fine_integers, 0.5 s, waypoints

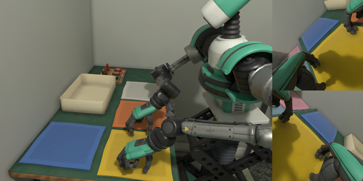R 388 125 26, 2 -1 -100, 99 11 2, 49, tips 15 15 124, 24 79 125, 6 79 125, -10 40 66, -22 39 60. L 401 320 30, 1 1 -100, -97 23 -1, 50, tips 15 -14 125, 24 -79 125, 7 -79 125, -10 -40 66, -21 -39 59. Base. Camera 409 823 557, 0 -90 -44, -100 -3 4
38828,12515,2608,20831,23198,37,4937,1460,1461,12446,2364,7881,12525,610,7916,12536,-1031,4034,6649,-2172,3865,5987,40090,31964,2988,-19459,24522,-23,4983,1486,-1434,12457,2367,-7907,12521,655,-7926,12503,-953,-4011,6607,-2095,-3911,5923,0,0,0

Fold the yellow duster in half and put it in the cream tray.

38845,12627,2226,20832,23198,34,4923,1468,1473,12446,2360,7824,12528,606,7842,12534,-1036,4042,6653,-2125,3913,5949,40090,31973,2664,-19455,24517,-16,4950,1498,-1419,12456,2369,-7887,12519,646,-7868,12495,-991,-4013,6558,-2099,-3905,5937,-2,-1,1
